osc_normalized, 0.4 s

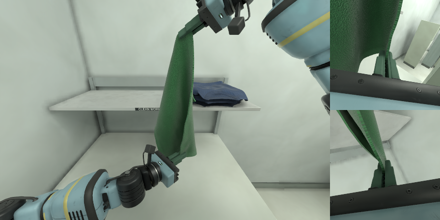R 572 -57 1519, 54 71 -45, -69 68 24, 3. L 501 -66 1110, 63 -78 -3, -78 -63 0, 3. Base. Head 0 23. Camera 145 0 1447, 92 0 -39, 0 -100 0

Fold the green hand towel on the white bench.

[0.030, -0.018, -0.008, -0.014, -0.013, -0.154, 1.00, -0.024, 0.030, 0.001, 0.015, 0.020, 0.075, 0.94, 0.000, 0.000, 0.000, 0.000, 0.000]
